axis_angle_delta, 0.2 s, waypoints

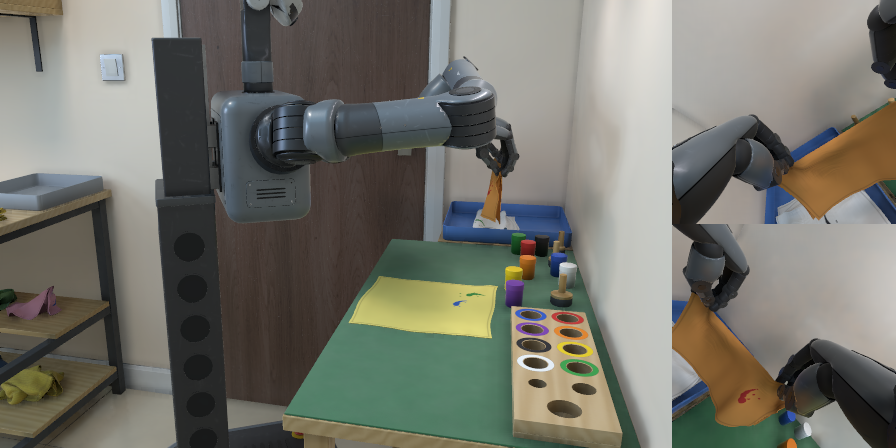R 586 -55 966, 19 -9 -98, 95 -24 20, 0, tips 16 48 119, 25 59 124, 6 57 123, -13 54 121. L 682 105 965, 20 -2 -98, -91 37 -19, 0, tips 15 -50 119, 24 -53 124, 6 -56 125, -13 -49 121. Base. Camera -150 -1302 1220, 26 93 -26, 96 -27 -1

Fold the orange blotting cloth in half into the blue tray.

right position: 3.6 1.5 -0.1; rotation: 0.75 -0.16 -0.65 1.2; thumb: 0.6 2.7 -1.6; index: -0.2 -2.2 -0.9; middle: 0.0 -0.9 -0.4; ring: 0.0 0.0 0.0
left position: 3.7 1.7 -0.2; rotation: 0.32 0.11 -0.94 0.8; thumb: 0.6 -2.5 -1.6; index: -0.2 2.2 -1.1; middle: 0.0 1.3 -0.7; ring: 0.0 -0.1 0.0
base: 0.0 0.0 0.0
